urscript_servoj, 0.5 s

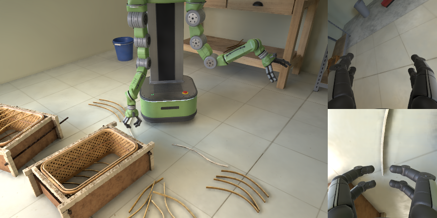R joints 21 -19 7 81 20 -72 -112, 316 -289 78, 13 -5 -99, -35 93 -10, 30, tips 18 -23 131, 18 23 130, -18 23 130, -18 -23 130. L joints 60 10 18 97 26 -89 77, 381 719 485, 39 66 -64, 47 -74 -48, 126, tips 18 74 147, 18 -74 147, -18 -74 147, -18 74 147. Torso joints 214. Camera 1859 -123 1130, -86 4 -51, 6 100 -3
servoj([0.3685, -0.3295, 0.1185, 1.4185, 0.3458, -1.2566, -1.9530]) # right
rq_move(195) # right
set_thumb([0.018, -0.023, 0.131]) # right
set_index([0.018, 0.023, 0.130]) # right
set_middle([-0.018, 0.023, 0.130]) # right
set_ring([-0.018, -0.023, 0.130]) # right
servoj([1.0501, 0.1700, 0.3107, 1.6998, 0.4624, -1.5552, 1.3482]) # left
rq_move(0) # left
set_thumb([0.018, 0.074, 0.147]) # left
set_index([0.018, -0.074, 0.147]) # left
set_middle([-0.018, -0.074, 0.147]) # left
set_ring([-0.018, 0.074, 0.147]) # left
set_torso([0.214])

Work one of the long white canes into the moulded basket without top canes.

servoj([0.3682, -0.3328, 0.1132, 1.4400, 0.3511, -1.2713, -1.9477]) # right
rq_move(194) # right
servoj([1.0493, 0.1683, 0.3279, 1.6920, 0.4651, -1.5648, 1.3526]) # left
set_torso([0.204])
